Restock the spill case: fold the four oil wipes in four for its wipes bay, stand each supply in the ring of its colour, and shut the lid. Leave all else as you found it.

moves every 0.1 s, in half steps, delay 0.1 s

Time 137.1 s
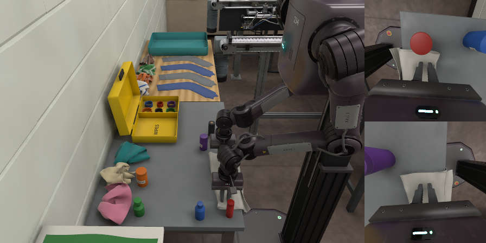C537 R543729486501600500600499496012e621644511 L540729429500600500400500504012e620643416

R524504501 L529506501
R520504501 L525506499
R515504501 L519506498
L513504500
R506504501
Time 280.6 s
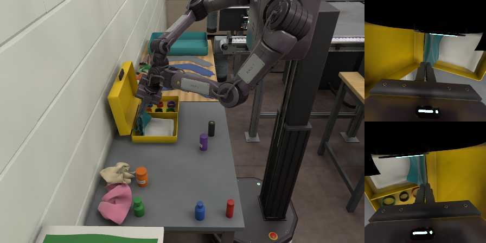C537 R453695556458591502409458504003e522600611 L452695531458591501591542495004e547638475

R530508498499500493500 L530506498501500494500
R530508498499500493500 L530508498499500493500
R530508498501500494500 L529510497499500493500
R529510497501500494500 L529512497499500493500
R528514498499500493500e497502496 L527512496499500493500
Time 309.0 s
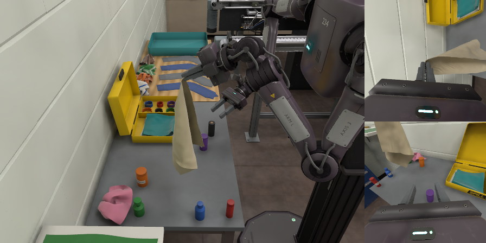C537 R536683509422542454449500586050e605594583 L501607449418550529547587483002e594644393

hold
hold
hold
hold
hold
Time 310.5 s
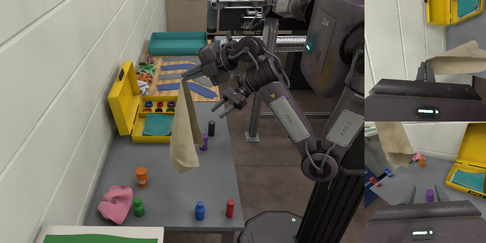C537 R536683509422542454449500586050e605594583 L501607449418550529547587483002e594644393

hold
hold
hold
hold
hold
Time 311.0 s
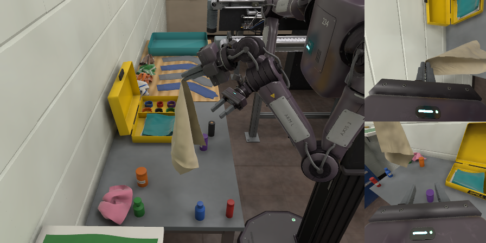C537 R536683509422542454449500586050e605594583 L501607449418550529547587483002e594644393

hold
hold
hold
hold
hold
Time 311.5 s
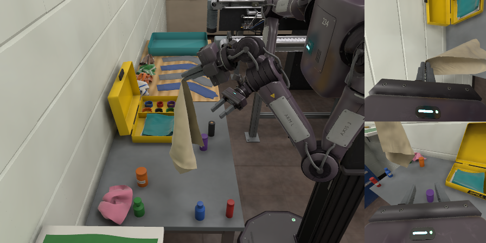C537 R536683509422542454449500586050e605594583 L501607449418550529547587483002e594644393

hold
hold
hold
hold
hold
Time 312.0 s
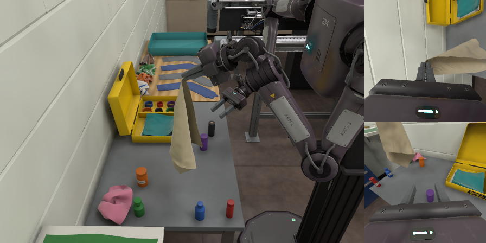C537 R536683509422542454449500586050e605594583 L501607449418550529547587483002e594644393

hold
hold
hold
hold
hold
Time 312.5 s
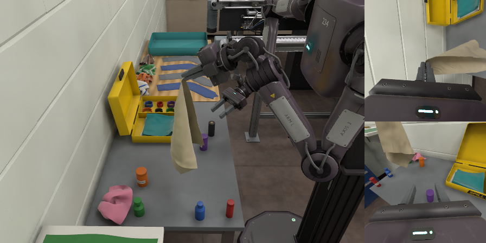C537 R536683509422542454449500586050e605594583 L501607449418550529547587483002e594644393

hold
hold
hold
hold
hold
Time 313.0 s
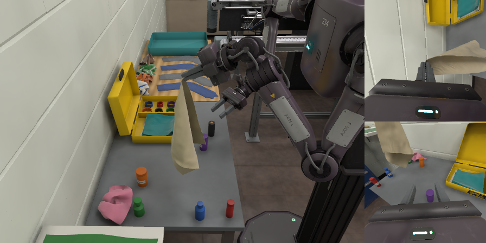C537 R536683509422542454449500586050e605594583 L501607449418550529547587483002e594644393

hold
hold
hold
hold
hold
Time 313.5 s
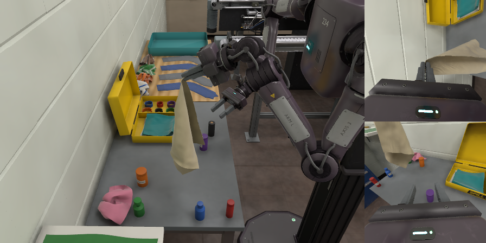C537 R536683509422542454449500586050e605594583 L501607449418550529547587483002e594644393

hold
hold
hold
hold
hold
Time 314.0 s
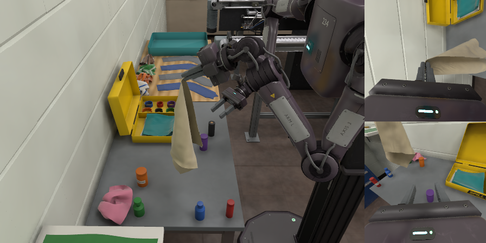C537 R536683509422542454449500586050e605594583 L501607449418550529547587483002e594644393

hold
hold
hold
hold
hold
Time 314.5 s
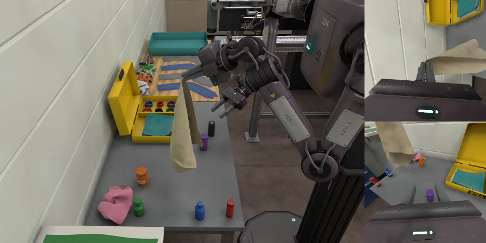C537 R536683509422542454449500586050e605594583 L501607449418550529547587483002e594644393

hold
hold
hold
R503498495 L502498496504498500500
R504496493499498502500 L502500496508494497500
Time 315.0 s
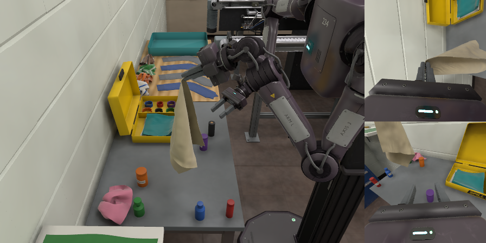C537 R536683509422542454449500586050e605594583 L501607449418550529547587483002e594644393

R503494490498498504500 L502500496513490496500
R503494490498498504497 L502498496516488495500
R504492488498498504500 L502498496519488494500
R504492488498498504500 L502500496519488494500
R504492488498498504500 L502500496516488495500
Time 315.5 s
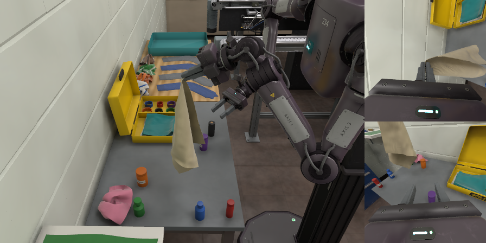C537 R536682507422540452447500585050e604594583 L501607449418550528552586499002e593644391

R504494488498498504496 L502500496516488495500
R502494487498498504500 L500500496519486494500
R501492489498498504500 L500500496519486494500
R504492488498498504500 L500500496518488496500
R504492488496498503500 L502500496518488496500
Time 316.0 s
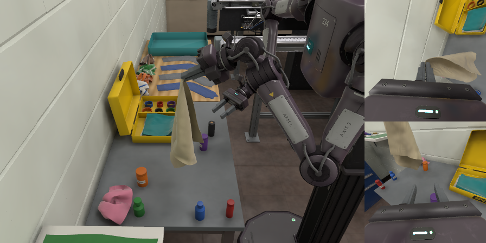C537 R536680504422537450446500584046e604595582 L500607449417550526555582518002e591642387

R504494488496498503497 L504498497517488493500
R504494488498498504500 L502498496517488493500
R504492488498498504500 L502500496519488494500
R503492490498498504500 L502500496518488496500
R504492488497498505500 L502500496518486496500
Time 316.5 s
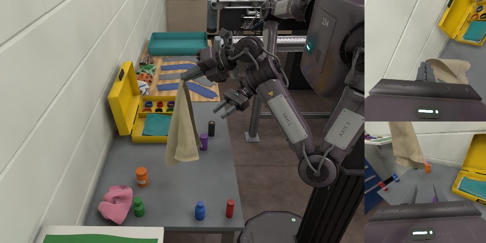C537 R537679501422533447444501583043e603597582 L500608448417551525556573539002e590642385

R504494488 L500498496519486494500
R502494487498498504497 L502500496517488493500
R504492488498498504500 L504500497519488494500
R504492488498498504500 L502500496518488496500
R504492488498498504495 L502500496518488496500
